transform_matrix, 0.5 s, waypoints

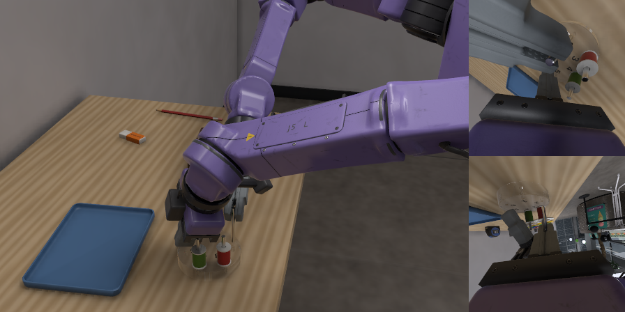R 484 -176 83, 48 72 -50, -83 55 0, 5. L 556 -201 37, 11 -43 -90, 24 89 -39, 0. Camera 754 388 547, -37 -78 -51, -90 43 0
right matrix: -0.278 -0.832 0.480 0.484 -0.417 0.555 0.720 -0.176 -0.865 0.000 -0.501 0.083; gripper: 0.005
left matrix: -0.964 0.244 0.111 0.556 0.175 0.887 -0.427 -0.201 -0.202 -0.392 -0.898 0.037; gripper: 0.000

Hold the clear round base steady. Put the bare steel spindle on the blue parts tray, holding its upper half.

right matrix: -0.275 -0.832 0.482 0.479 -0.426 0.554 0.715 -0.194 -0.862 -0.009 -0.507 0.086; gripper: 0.000
left matrix: -0.964 0.244 0.109 0.556 0.177 0.888 -0.424 -0.201 -0.200 -0.389 -0.899 0.033
